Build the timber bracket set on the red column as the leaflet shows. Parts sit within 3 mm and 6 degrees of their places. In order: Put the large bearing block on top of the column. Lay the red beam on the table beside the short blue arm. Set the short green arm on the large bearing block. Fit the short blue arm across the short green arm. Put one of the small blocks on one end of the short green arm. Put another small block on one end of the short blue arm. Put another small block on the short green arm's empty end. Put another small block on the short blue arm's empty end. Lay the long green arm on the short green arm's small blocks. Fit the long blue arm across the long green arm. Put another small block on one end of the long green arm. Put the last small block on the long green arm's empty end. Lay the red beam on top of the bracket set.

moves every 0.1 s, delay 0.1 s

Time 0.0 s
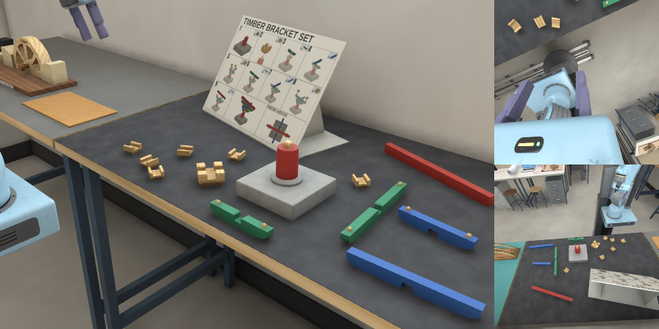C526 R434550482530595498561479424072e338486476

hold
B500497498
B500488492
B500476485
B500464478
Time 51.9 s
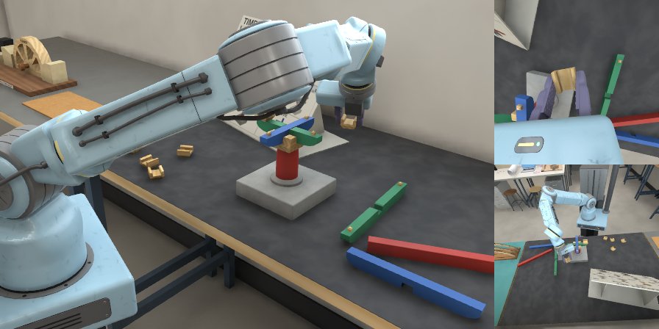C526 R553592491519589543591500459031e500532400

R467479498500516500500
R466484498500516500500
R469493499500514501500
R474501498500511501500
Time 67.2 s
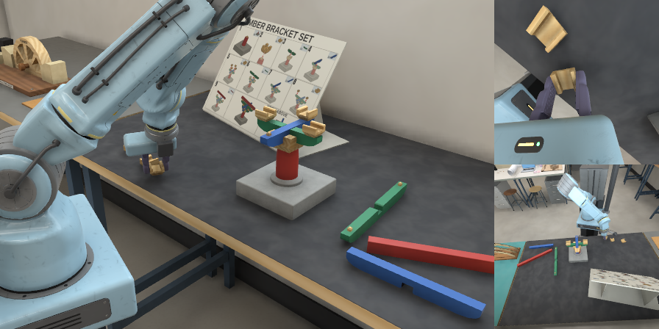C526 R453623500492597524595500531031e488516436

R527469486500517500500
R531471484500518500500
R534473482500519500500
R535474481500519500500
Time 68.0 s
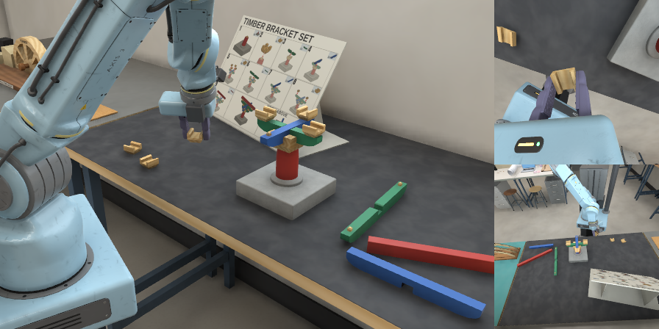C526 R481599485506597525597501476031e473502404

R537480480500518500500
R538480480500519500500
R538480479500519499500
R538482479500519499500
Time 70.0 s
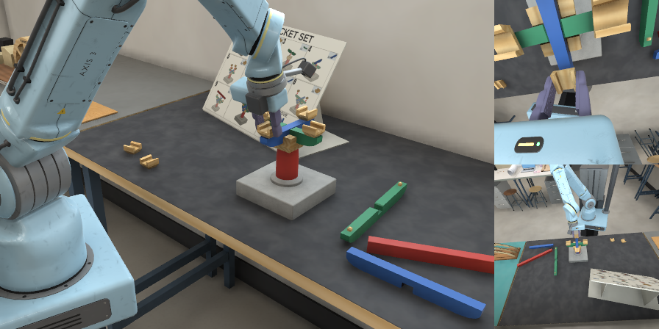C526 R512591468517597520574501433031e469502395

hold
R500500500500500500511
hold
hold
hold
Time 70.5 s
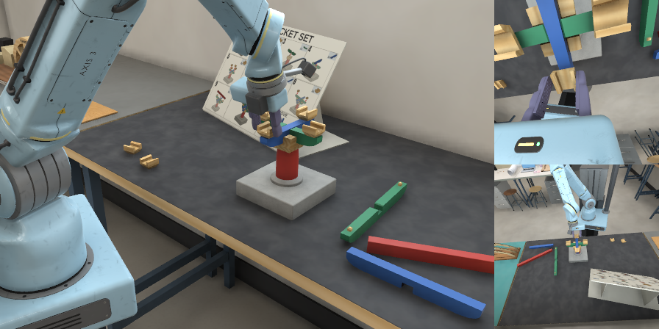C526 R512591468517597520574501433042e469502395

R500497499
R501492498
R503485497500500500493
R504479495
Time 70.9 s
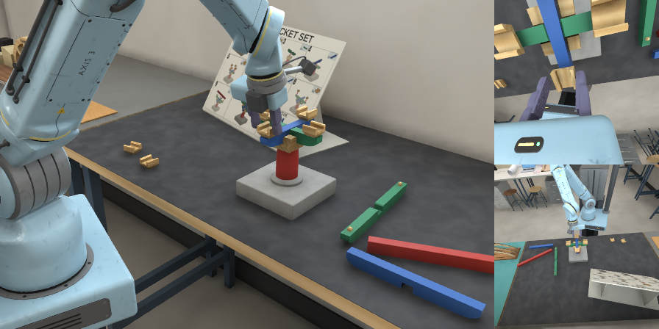C526 R513588467517597520574501433042e468501394

R508480486501500499500
R516487474503499497500
R526499468504498496500
R534509467504498496500e512522466
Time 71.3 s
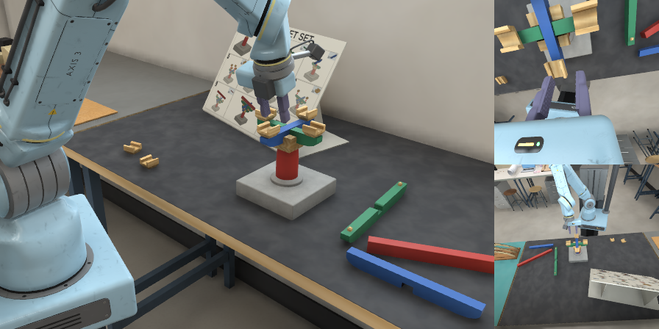C526 R518582459519595523575501433035e465502385

R539517472504498496500
R541522479504498496500
R542526487504498495500
R543530494505498495500
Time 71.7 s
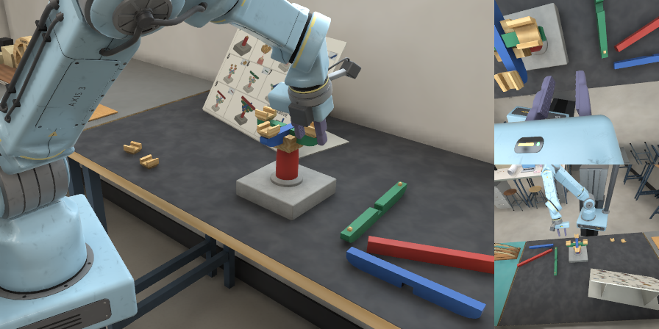C526 R535589448524592529577500436035e475515374

R541533499504498496500
R538534505503499497500
R533537508
R529541509e531535509
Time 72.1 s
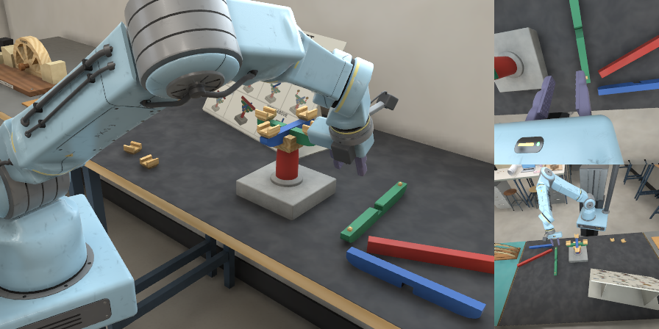C526 R552604448528589535578500437035e489530374

R520537508
R510529505
R503517504
R501507501
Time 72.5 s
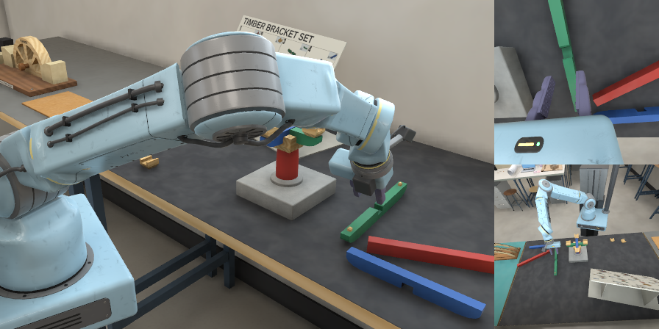C526 R560619451528589535578500437035e497540377

hold
R500500500
hold
R500503502
R501509505
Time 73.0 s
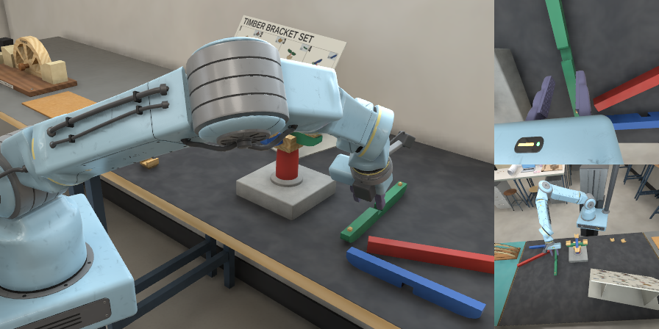C526 R560620451528589535578500437035e497540377

R501515506
R501519503
R500518501
R499513501
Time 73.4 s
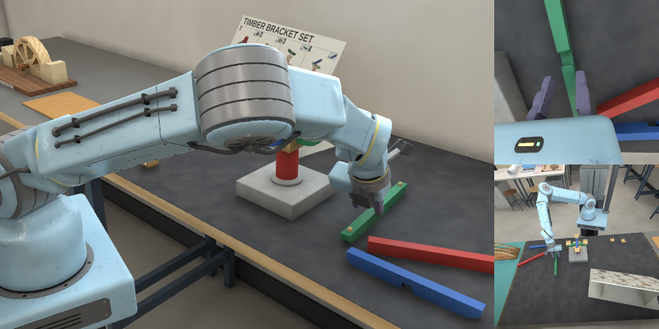C526 R560627453528589535578500437035e500543379

R498507502501499500477
hold
R499501500500500500500
hold
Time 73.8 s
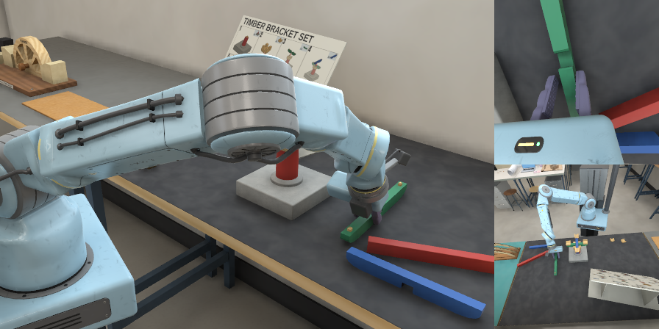C526 R560629453528589536578500438018e500544379

hold
hold
R500500500500500500492
hold
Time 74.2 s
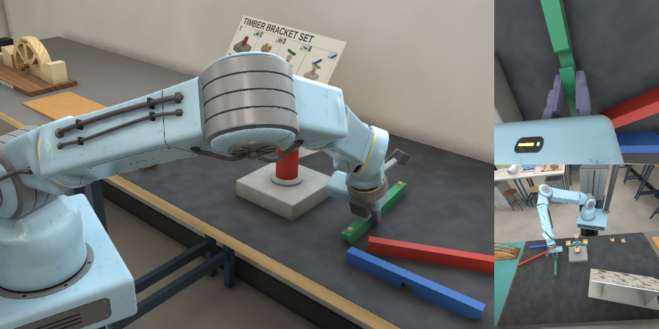C526 R560629453528589536578500438018e500544380

hold
R501491500500501500500
R502480499500503500500
R503470497500507500500
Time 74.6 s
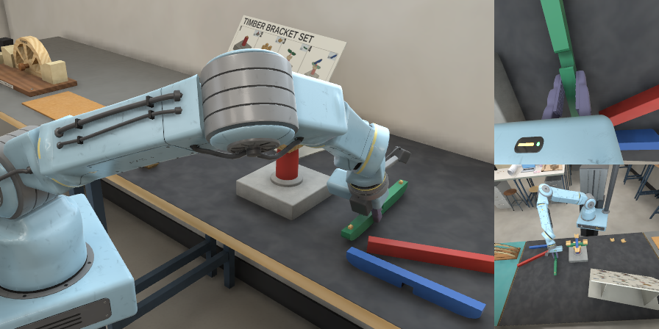C526 R560625453529589535577500436017e499541380

R504466496500512500500e488473507
R504464497500516500500
R502464499500517500500
R499462501500518499500
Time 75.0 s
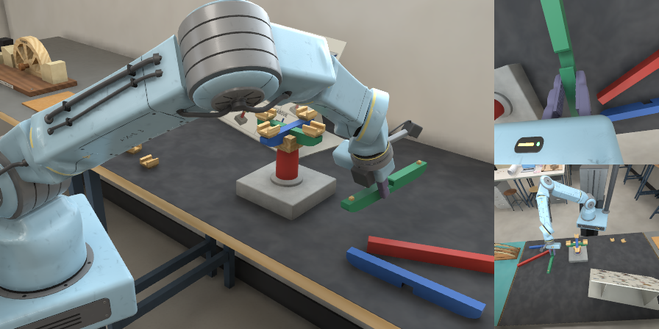C526 R562610452535589528561500421017e493528385

R496463502500519499500
R492465504500519500500
R490466506500519500500
R486468509500518500500
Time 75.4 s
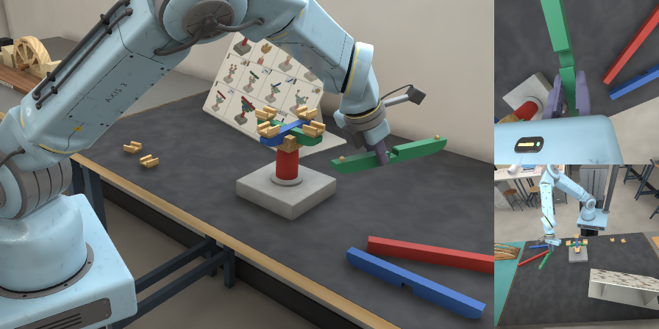C526 R559595454542589516536500407017e483512396

R484470511500518500500
R480473513500518500500e476477526
R478477514500518500500
R477479516501519500500
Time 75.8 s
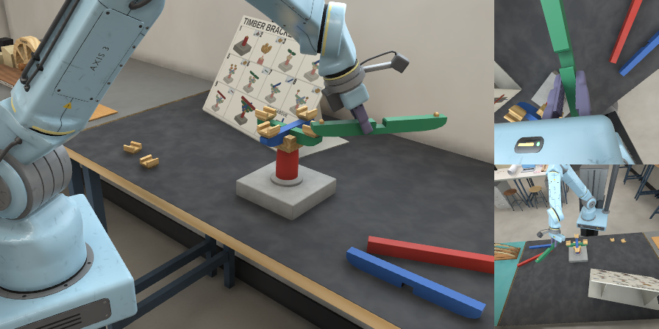C526 R550583459545589504509500400017e472501408

R475482518501519500500
R472485518500519501500
R471488519500518501500
R471491519500518500500
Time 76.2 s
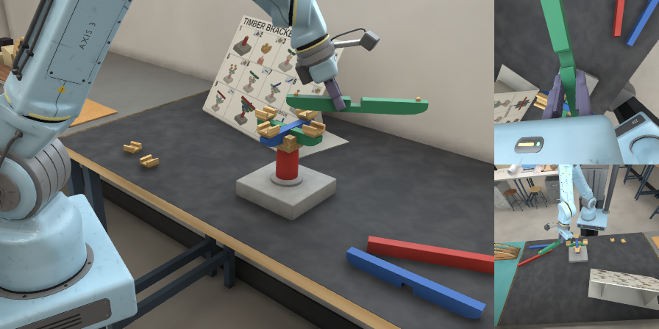C526 R539576467544589491481500402017e463495420

R471493520500519500500
R470496521500519500500
R470499521500519500500
R471503519501518500500
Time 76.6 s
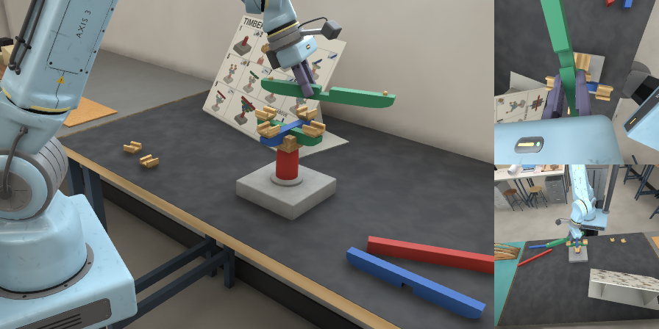C526 R526574476540589479453499411017e458493430

R471507519501518501500
R474512517500516501500e505505517
R480516515500513500500
R489518508500507500500
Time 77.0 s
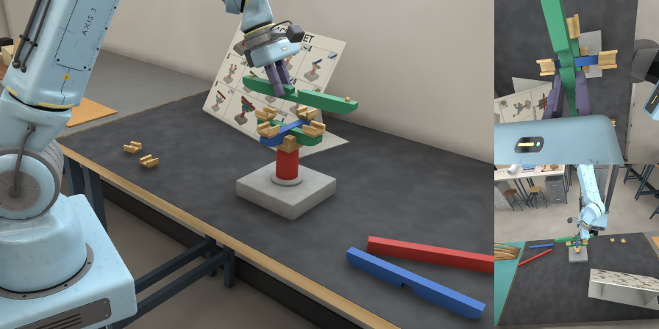C526 R515579483534589470434500425017e459494437

R495516504
R499509500
R500503499
hold
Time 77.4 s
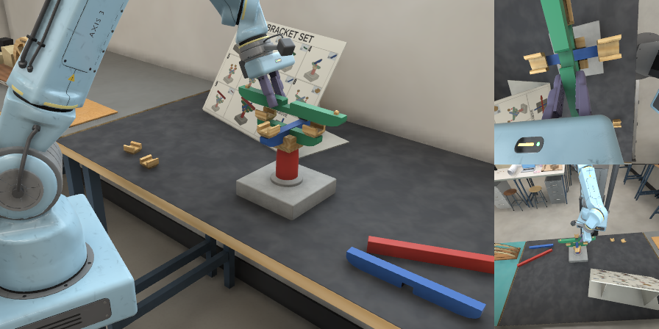C526 R513583484533589469433499426017e460496439

hold
R501503500500501500500
R501506499
R501508500
R500507500
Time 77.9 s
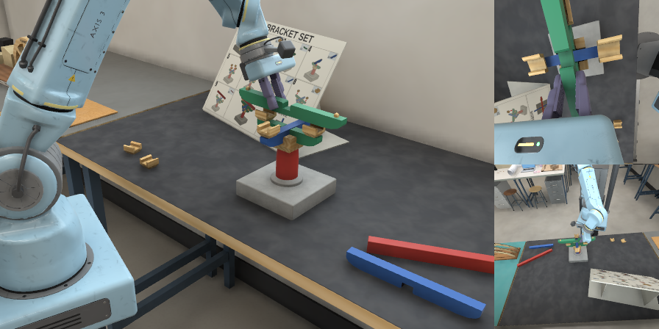C526 R514585483533589469432499427017e461496439

R499507500
R500506500
R500504500
hold
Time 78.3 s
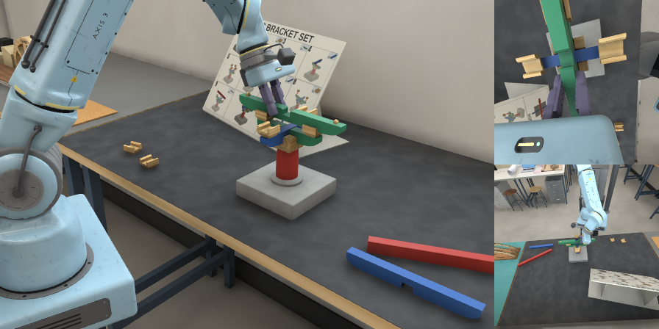C526 R514588483533589469432500427017e462497440

hold
hold
R500500500500500501512
hold
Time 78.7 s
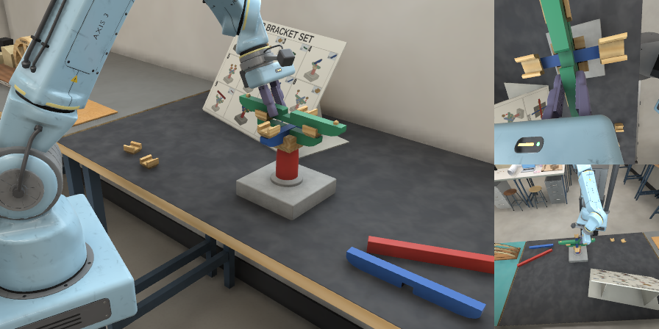C526 R514588483533589469432499427017e462497440

hold
hold
R500499500
R499495499
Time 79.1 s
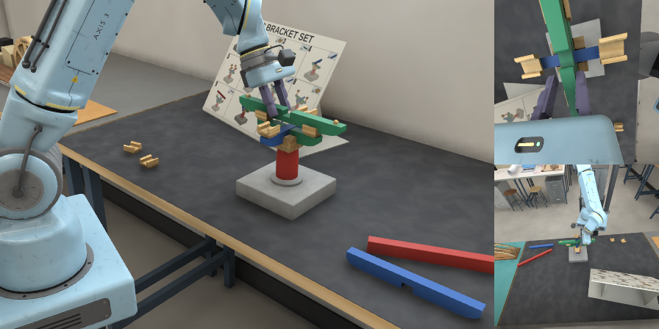C526 R514588483532589469432499427029e462497440

R498488498500500500506
R498480495
R499476490
R500479477500499500500
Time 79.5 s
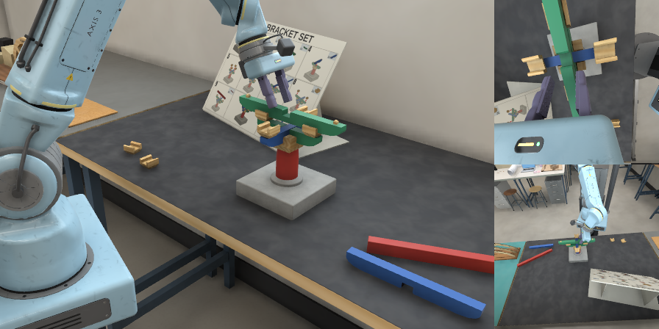C526 R513580481532589469432499427035e457494437

R502485463
R505493453500499500500
R509499449e483491476
R513503448500499500500e489494478
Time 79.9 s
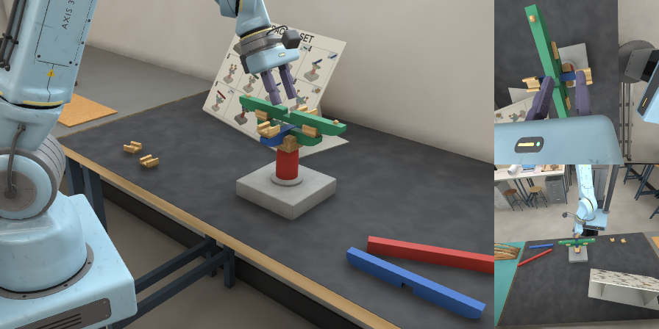C526 R516577459533590470433499425035e449489427

R516506449500499500500e493496481
R519509451500499500500e500499484
R522512452500499500500
R524515455500499500500
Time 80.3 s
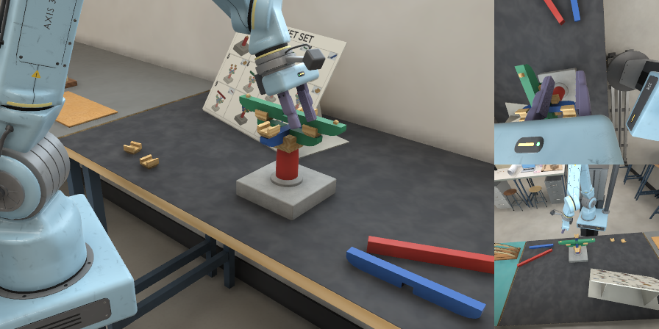C526 R523580441533590471435499424035e448488420

R526517457499499500500
R529520459499498500500
R530522463
R531526465e531516481
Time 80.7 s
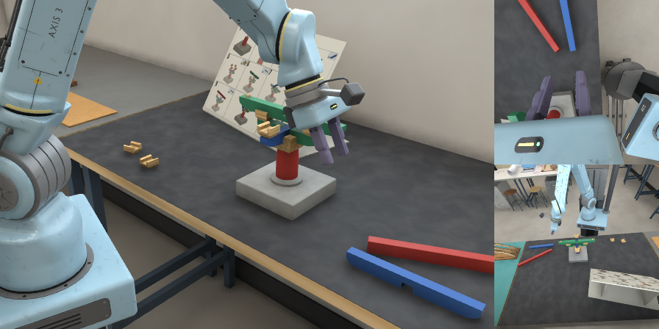C526 R535589423533590471436499423035e458492413

R531529469
R530533472
R529537476500499499500
R524541483
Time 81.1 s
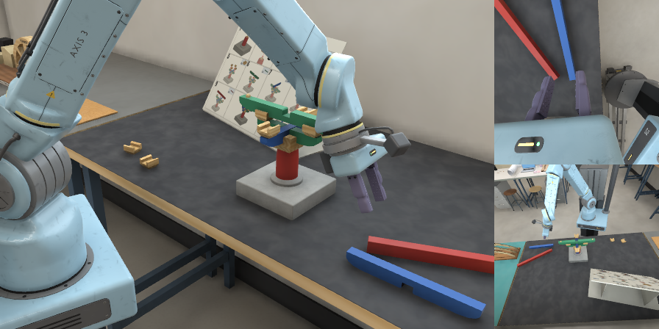C526 R548603410533590471436499423035e473502406

R518542489
R511534495e524521498
R505525498
R501512500
